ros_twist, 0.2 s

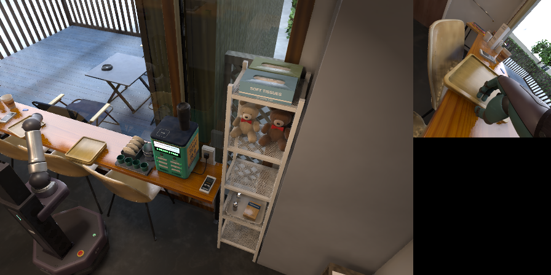R 480 561 22, 4 20 -98, 17 96 20, 18, tips 15 31 124, 24 63 125, 7 63 125, -10 40 66, -21 39 59. Base. Camera -531 -1359 1474, 68 26 -68, 36 -93 0

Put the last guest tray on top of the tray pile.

twist: {linear: {x: 0.001, y: -0.001, z: -0.002}, angular: {x: 0.00, y: 0.00, z: 0.00}}
gripper: {position: 0.018}
thumb: {thumb_x: 0.000, thumb_y: 0.000, thumb_z: 0.000}
index: {index_x: 0.000, index_y: 0.000, index_z: 0.000}
middle: {middle_x: 0.000, middle_y: 0.000, middle_z: 0.000}
ring: {ring_x: 0.000, ring_y: 0.000, ring_z: 0.000}
little: {little_x: 0.000, little_y: 0.000, little_z: 0.000}
cmd_vel: {linear: {x: 0.000, y: 0.000}, angular: {z: 0.00}}
